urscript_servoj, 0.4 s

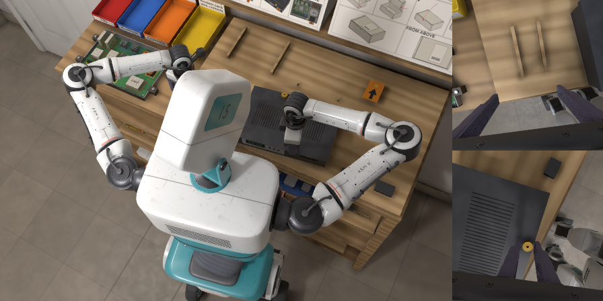R joints 101 42 -104 122 -87 80 165, 366 -151 85, 0 0 -100, -100 -6 0, 27. L joints 109 48 -112 107 -80 79 41, 444 224 106, 0 0 -100, -26 -97 0, 128. Torso joints 379. Base. Camera -311 -257 1448, 40 21 -89, 28 -95 -10
servoj([1.7647, 0.7417, -1.8232, 2.1352, -1.5099, 1.3950, 2.8761]) # right
rq_move(200) # right
servoj([1.8983, 0.8329, -1.9513, 1.8742, -1.4041, 1.3799, 0.7188]) # left
rq_move(0) # left
set_torso([0.379])
set_base([0.000, 0.000, 0.0000])

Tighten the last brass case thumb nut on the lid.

servoj([1.7458, 0.7448, -1.8002, 2.1369, -1.5185, 1.4130, 2.1961]) # right
servoj([1.8968, 0.8329, -1.9522, 1.8745, -1.4057, 1.3781, 0.7192]) # left
set_torso([0.380])
set_base([0.000, 0.000, 0.0001])
